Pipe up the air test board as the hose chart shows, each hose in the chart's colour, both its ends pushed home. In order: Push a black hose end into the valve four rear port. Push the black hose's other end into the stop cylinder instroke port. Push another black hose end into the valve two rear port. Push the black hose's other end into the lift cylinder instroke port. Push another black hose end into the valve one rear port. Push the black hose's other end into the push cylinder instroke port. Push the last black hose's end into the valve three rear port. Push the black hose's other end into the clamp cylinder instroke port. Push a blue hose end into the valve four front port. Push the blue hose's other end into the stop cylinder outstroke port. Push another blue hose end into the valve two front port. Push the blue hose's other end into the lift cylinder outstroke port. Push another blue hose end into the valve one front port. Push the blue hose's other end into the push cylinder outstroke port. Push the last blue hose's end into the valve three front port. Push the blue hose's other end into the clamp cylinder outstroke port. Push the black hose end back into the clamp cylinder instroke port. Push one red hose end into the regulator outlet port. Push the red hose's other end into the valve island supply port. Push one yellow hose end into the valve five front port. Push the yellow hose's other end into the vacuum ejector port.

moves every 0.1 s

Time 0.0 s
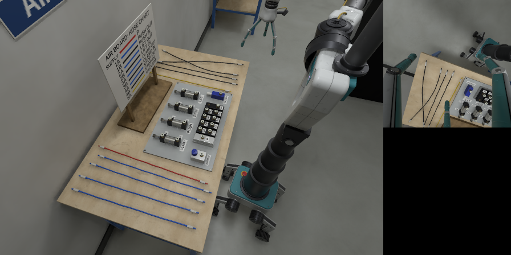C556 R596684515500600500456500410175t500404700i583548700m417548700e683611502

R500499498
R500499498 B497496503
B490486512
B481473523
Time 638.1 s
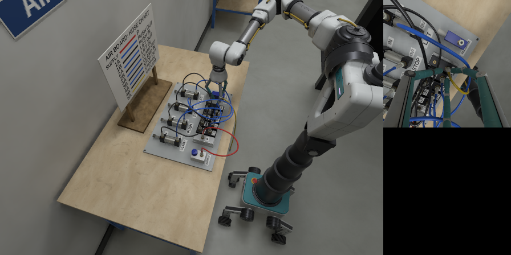C556 R537720450506600498594494467024t500480700i515509700m484509700e601621506

R475447500
R472436500t500499500
R472428500t500495500i503502500m497502500e490469494
R478423500t500492500i505503500m494503500e493465494
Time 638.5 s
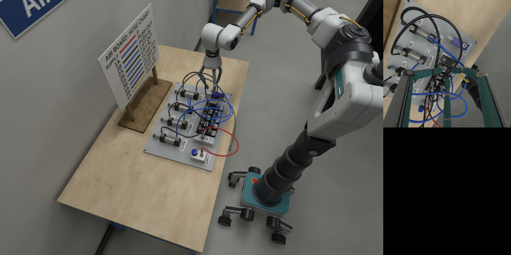C556 R527699450506600498594494467029t500477700i517510700m483510700e597612504

R488422499500502500500t500493500e500464496
R505431497501507500500t500499500
R522445496501514500500t500503500
R539469494502525500500t500504500
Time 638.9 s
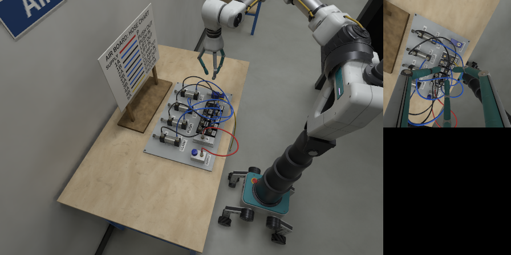C556 R529677450505600498590495458036t500475700i520512700m479512700e599601504

R551489493502534500500
R560506492502542497500
R563515493501546494500t500503500i498499500m502499500e540506513
R562525494501548488500t500505498i494497498m506497498
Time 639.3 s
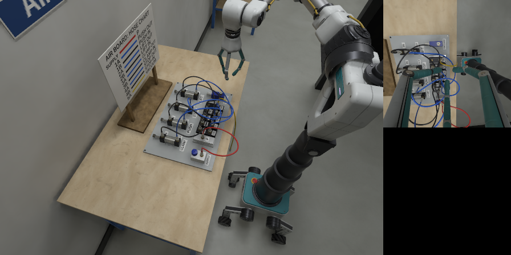C556 R549679448507600497560494420032t500478700i519511699m480511700e611602508

R559533497500549483500t500502500i499499500m502499500
R555545501500550480500
R552555505501550480500i502501501
R551562508503549481500
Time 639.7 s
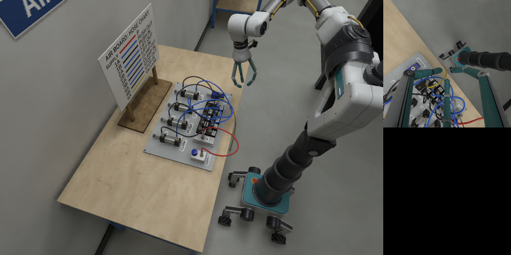C556 R569694448525596488503487401030t500479700i518511699m482511700e621608511

R550566510505548483500
R548567510506548486500e540526505
R545568509507547489500t500502500i498499500m502499500
R537569505509544494500t500505498i495497498m506497498
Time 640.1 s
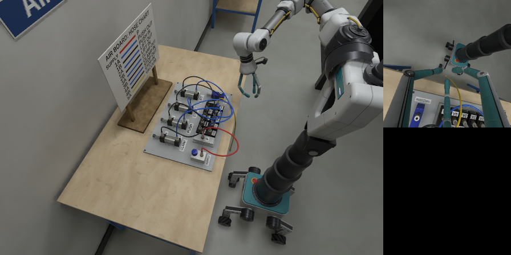C556 R585718451531592478448497415027t500480700i517510699m483510700e633617513

R529570502510540498500t500501500i499499500m501499500
R519570498511536503500
R512570496512533507500
R507570494513531510500
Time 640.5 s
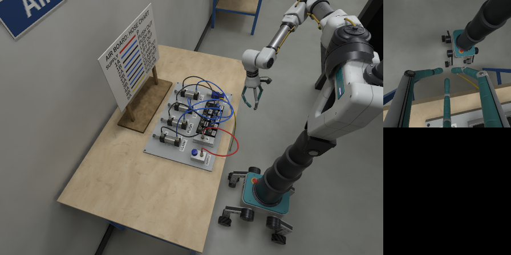C556 R590739451522595478420505441026t500481700i517509699m483509700e640625513

R505570492514530513500e498527497
R504567491515529517500e495532495
R505563489515527519500
R505557488513525520500
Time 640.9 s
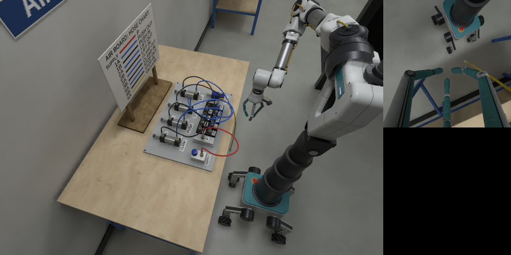C556 R591766450498600494403497475026t500481700i517509699m483509700e637636512

R505552488511522519500e503551486
R503539491508517515500e505542487
R501526494505511510500
R499512497502506506500
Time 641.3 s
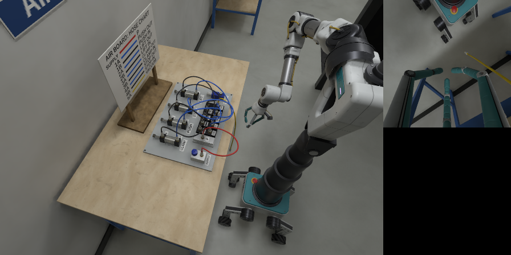C556 R591779448483598505402483493026t500481700i517509699m483509700e636651507

R499505498
hold
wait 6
R500499500
hold
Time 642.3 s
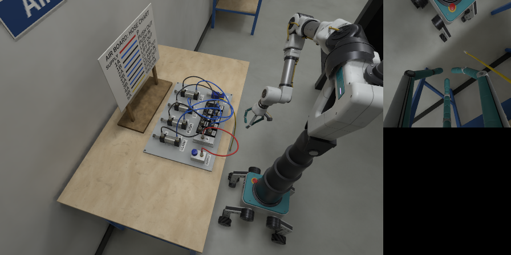C556 R591780448481598505402482494026t500481700i517509699m483509700e637652507

R500500500
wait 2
R500499499
hold
R498501497
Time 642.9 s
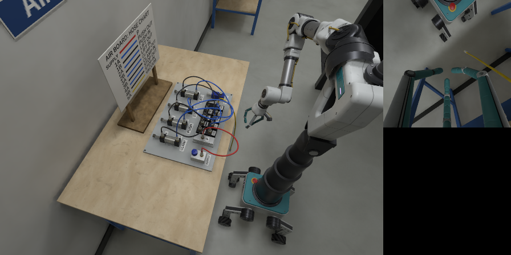C556 R590780449481598505402482494026t500481700i517509699m483509700e636652507

R494507491501501500500
R488515484500502500500
R481525475500503501500
R475533468500503501500
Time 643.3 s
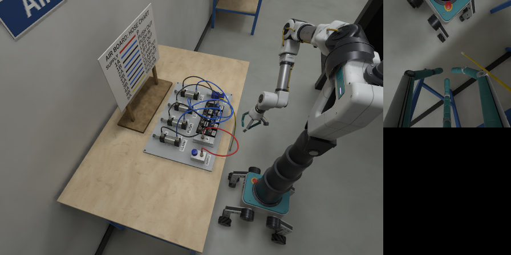C556 R586786443481598505402481497026t500481700i517509699m483509700e631658504

R472539463500504501500e464542472
R470541462500504501500e464542468
R471542463499504501500e468539467
R475541468499503501500e474535468
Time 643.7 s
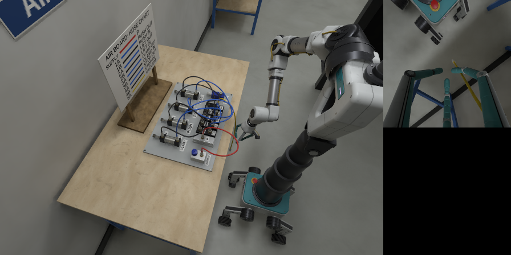C556 R576801431481598506402481501026t500481700i517509699m483509700e619673494

R482536477500502501500e482528473
R488529485500502501500
R494520492
R497512496
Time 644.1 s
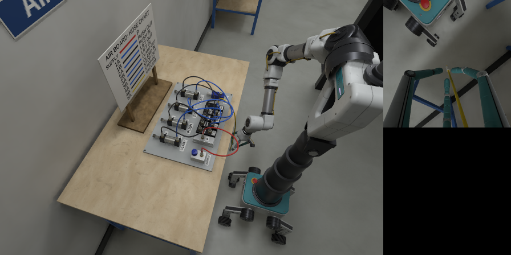C556 R571811426480598506402480503026t500481700i517509699m483509700e614681485

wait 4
R501499500
hold
hold
hold
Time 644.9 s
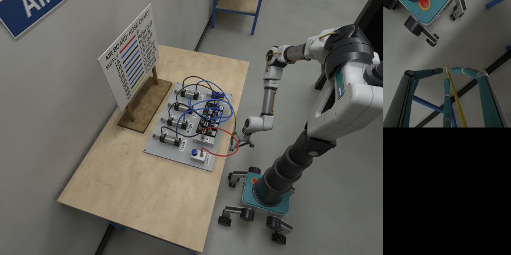C556 R571812426480598506402480503026t500481700i517509699m483509700e614682484

R497504500
R494510502500500499500
R491515503
R490516503500500499500t500503500i498499500m503499500
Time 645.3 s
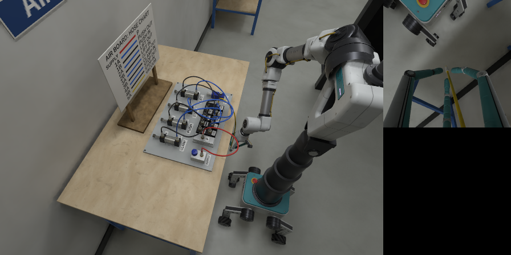C556 R569815427481598506402481503026t500481700i517509699m483509700e613683483

R492513502t500503499i497498499m503498499
R495509501500500499500t500505498i494497498m506497498
R498504501t500501500i500501500m501500500
Rt500503499i497498499m504498499
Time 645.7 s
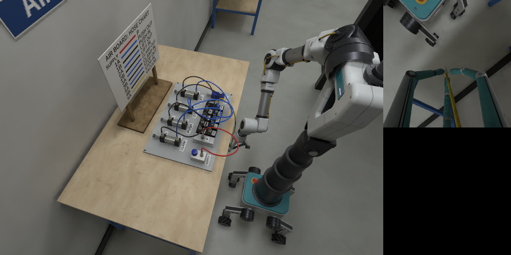C556 R567819428482598506402482503017t500485699i513508698m488508699e611685481

Rt500502500
Rt500502501i498499501m502499501
Rt500501502i499500502m501499502
Rt500503501i498499501m502499501
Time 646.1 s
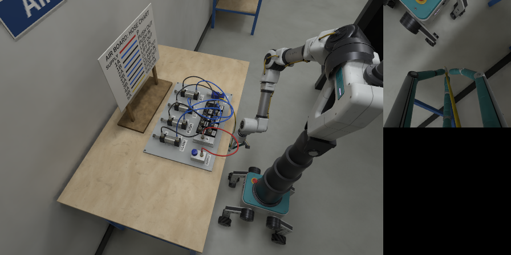C556 R567819428482598506402482503011t500488700i511506699m490506700e611685481

Rt500505500i496498500m504497500
Rt500506500i496498500m505497500
Rt500502500i496498500
Rt500500499i496498500m505496499
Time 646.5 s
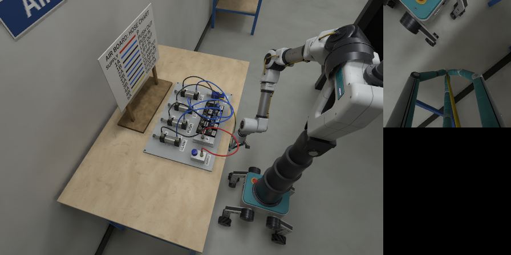C556 R567819428482598506402482503005t500491700i507504700m493505701e611685481

Ri495497500m501498499
hold
Rt500504499i496498498m506497498
Rt500506499i495497497m509496497
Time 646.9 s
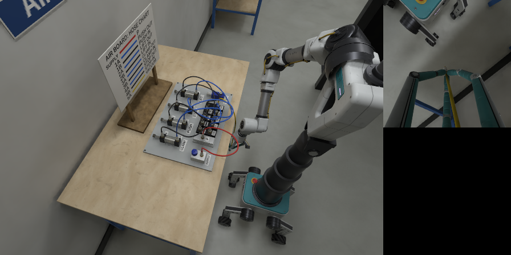C556 R567819428482598506402482503004t500490700i505503700m492504701e611685481

Rt500506498
R500499499
hold
hold
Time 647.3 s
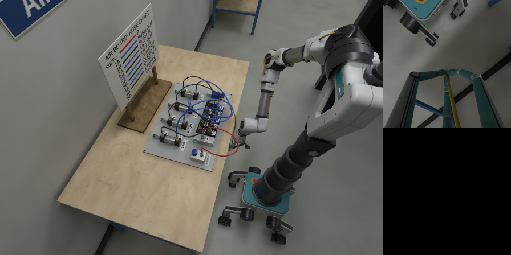C556 R567819428482598506402482503004t500491699i506503700m492504700e611685481

R505487498500499500500m509495497e500492508
R511474498500498499500i494496497e503485515
R518457497500496499500e507477524
R524444497501495498500t500506498e511471529
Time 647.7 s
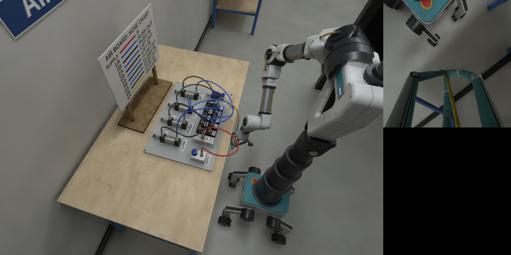C556 R571809427482598505402482500003t500491699i506503700m492504700e612681485

R528434496501494498500e513467532
R528428497500493497500i493496497m510494496e514463532
R526426501499493493500t500507498i492495497m511494496e512458533
R521425507498492489500t500508497i491495496m512493495e510450534
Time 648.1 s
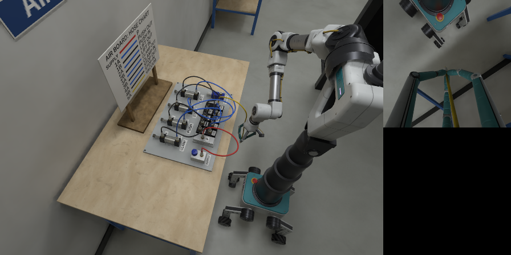C556 R580785427487599504401487493003t500491699i506503700m492504700e616669496

R515425516495492482500e505440533
R509425524492491477500e502430532
R505424528489491474500e505429528
R504424529488491476500e512432524
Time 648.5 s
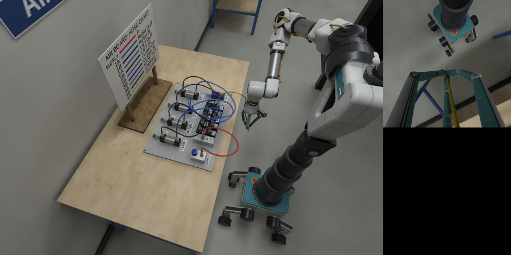C556 R585760435511599494402510482003t500491699i506503700m492504700e618648506

R502423529487490480500
R499423528488490484500
R493423527489489489500
R486423525491488494500
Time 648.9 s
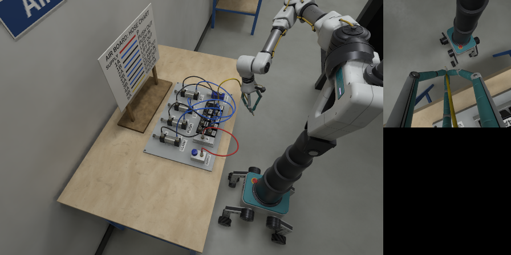C556 R585735445528595484408522469003t500491699i505503699m492504700e625629512

R480423524493487499500
R475424523495486502500
R473425523498485506500e512473502
R471426522499483508500e509474500
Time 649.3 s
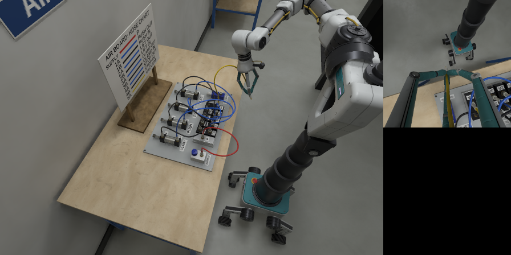C556 R578712452528594482413517455003t500491699i505503699m492504700e632619513

R469428522501479512500
R466431522502475514500
R462439523504471517500
R458450524506469517500
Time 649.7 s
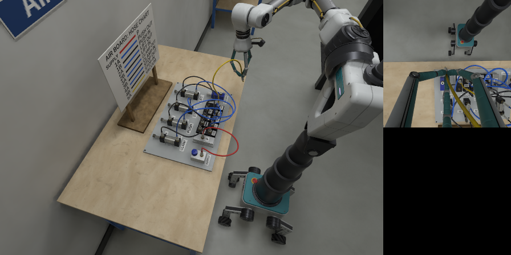C556 R564687462513599492430503429003t500491699i505503699m492504700e633612513

R455471524506468515500t500507498i492496497m511494496
R454492522505470512500t500505498i494497497m510495496
R460517517503476508500t500505499i495497498m509495497e486503499
R470535511502483505500i494496497
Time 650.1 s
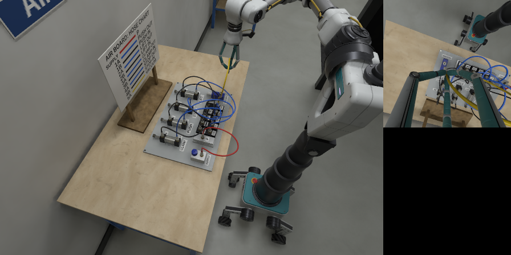C556 R548686470502600499456500410003t500491699i505503700m492504701e629611513

R484548505502490503500t500506498i493496497m510494496
R493555501t500507498i492495497m511493496
R499555498i491495496m512493495
R500551498t500506498i493496497m511494496
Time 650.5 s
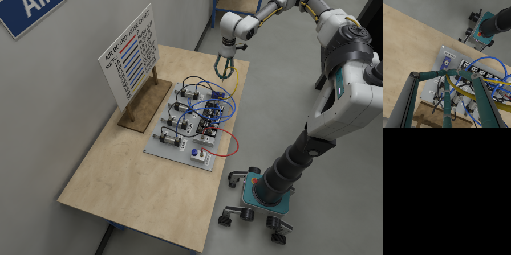C556 R545704471500600500462500407003t500491699i505503699m493505701e625616513

R501542498m510494496
R501532498t500504499i495497498m508495497
R501520498
R501511499e501502500
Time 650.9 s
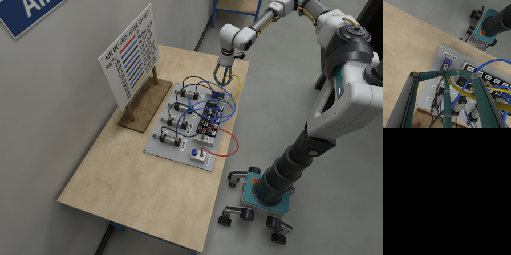C556 R545715471500600500462500407003t500491700i505503700m493505701e624620512

Re501498500
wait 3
R501499498
hold
hold
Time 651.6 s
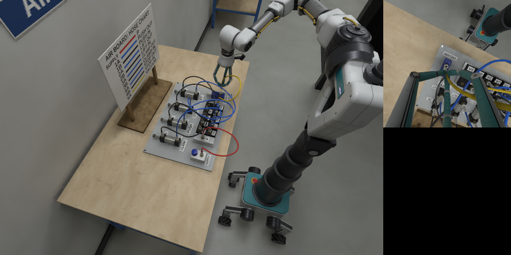C556 R545716471500600500462500407003t500491700i505503700m493505701e623620512

hold
hold
R501498498
hold
hold
R501499498
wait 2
R503503496
R504508494
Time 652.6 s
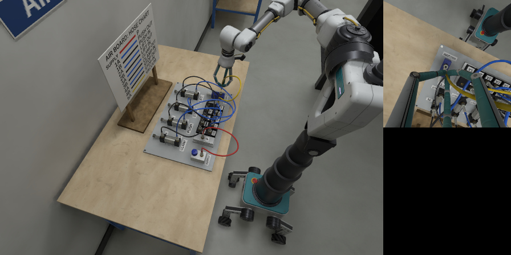C556 R545717470500600500462500407003t500491700i505503700m493505701e623620512

R503510494
R500509496
R499506498
R499505498
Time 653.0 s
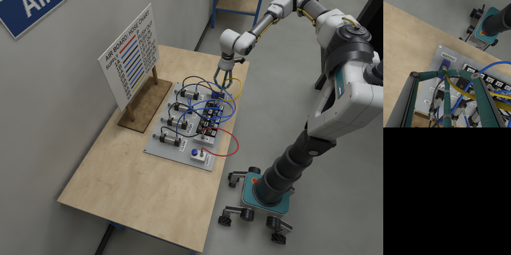C556 R545720469500600500462500407003t500491700i505503700m493505701e622621512

R499504499
R499504499
R499503499
R500503499
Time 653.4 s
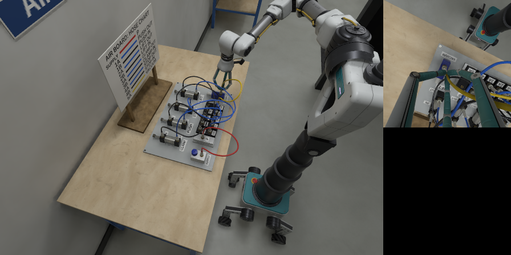C556 R545721469500600500462500407003t500491700i505503700m493505701e622622512

R501502501
R501502502
R501502504
R501502504t500505498i494496497m509494496
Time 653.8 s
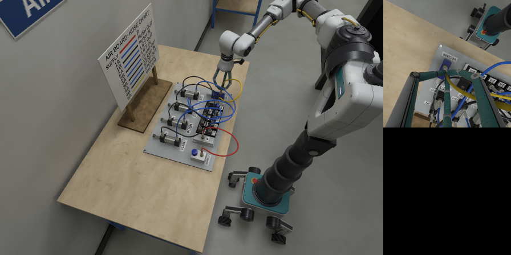C556 R545722470499600500462500407003t500491699i505503700m493505701e622622512

R502505503t500506498i493496497m510493496
R502507501i492495497m511493496
R502507500t500507497i491495496m512492495
hold
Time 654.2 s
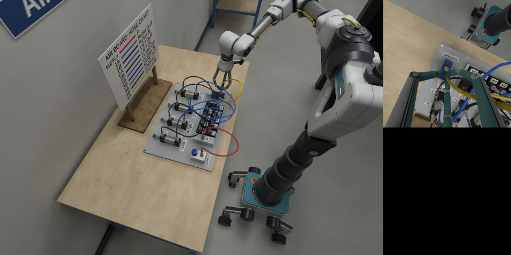C556 R545723471499600500462500407003t500492699i505503699m493505700e622622512

Rt500507498
R502504499
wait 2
R503504500t500513495i483490493m519488491
R503505501t500520492i475485488m528483486
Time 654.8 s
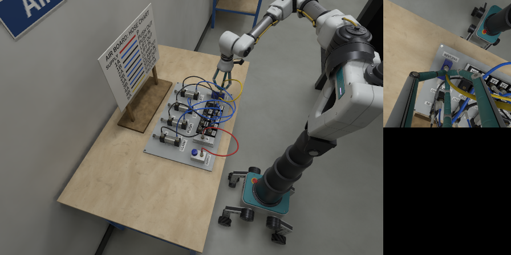C556 R545723471499600500462500407002t500492699i505504699m493505700e622623512

R503507501t500521492i474484487m529482485
R503509500t500522491i473484486m529481484
R503512499i472483485m530480483
R503514499t500524490i470482484m531480482
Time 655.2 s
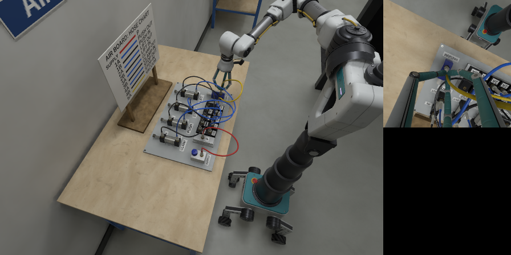C556 R545724471499600500462500407001t500493698i505504698m495505700e623623512

R504516500m532479482
R503515500t500526489i468481482m533478481
R503515500i467480481m534478480
Ri467480482
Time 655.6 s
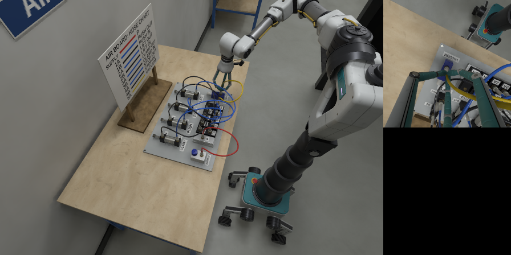C556 R545725471498600501462500407001t500493698i505504698m495505699e623623512

hold
hold
R503509499t500523490i471482484m530480483
R504504499t500510496i486491493m515489492
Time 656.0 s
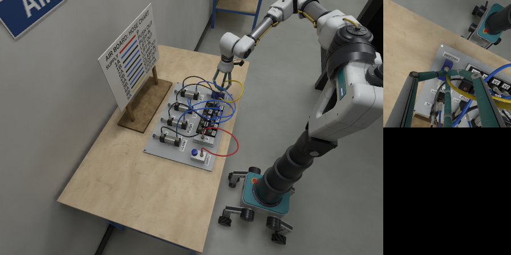C556 R545725471498600500462500407001t500492698i505503698m495506699e623624512

R503502499t500496500i503501500m496499499
R503500500t500490502i510505502m490503501
R502498499t500489502i511506502m489503501
R502494499t500494501i510506501m491503501
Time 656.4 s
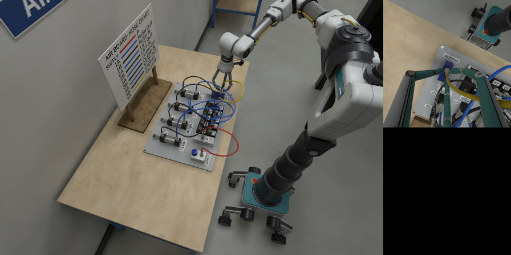C556 R545725472500600500462500407022t500482699i515508700m485509700e623624512

R503490502t500499500i504503500m498501500
R505487508t500501500i501501500
R509486520i499499500
R514485531i498499500m501500500
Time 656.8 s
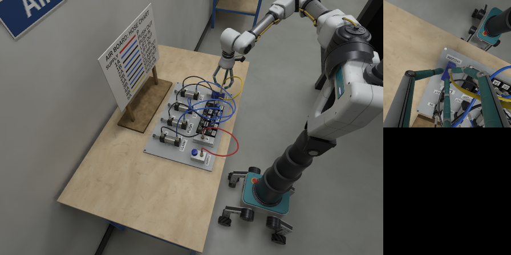C556 R547722475500600500462500407024t500482699i517510700m484509699e626622513

R517485540i498499500
R519482545t500497500i502501500m498502500
R516472543t500494500i505503500m495503500
R513459538
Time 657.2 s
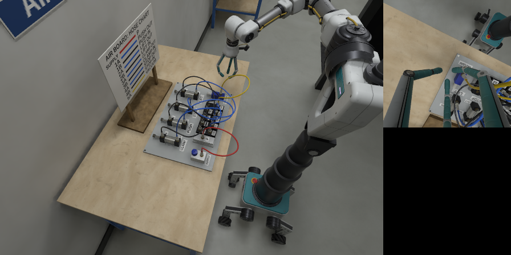C556 R553714491499600500462500407032t500478699i519511700m481511699e638620513

R507443530
R504432525
R501425521
R500425518
